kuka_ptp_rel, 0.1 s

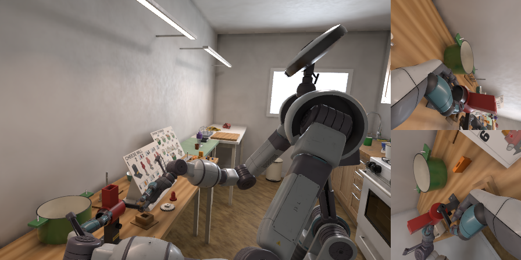R joints 44 13 -44 95 57 -54 115, 666 235 989, -4 100 1, 51 3 -86, 10, tips 21 38 153, 29 67 155, 6 69 155. L joints 33 36 2 71 100 -73 44, 738 394 984, 4 -100 2, -82 -2 58, 47, tips 22 -21 153, 30 -89 155, 6 -88 155. Torso joints 544. Base. Camera 217 1044 1453, 27 -95 -17, -96 -28 4

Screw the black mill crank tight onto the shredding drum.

R: PTP_REL {A1 0.00, A2 -0.12, A3 -0.06, A4 -0.06, A5 -0.13, A6 0.02, A7 0.05}
R: GRIP(0.0)
L: GRIP(32.7)
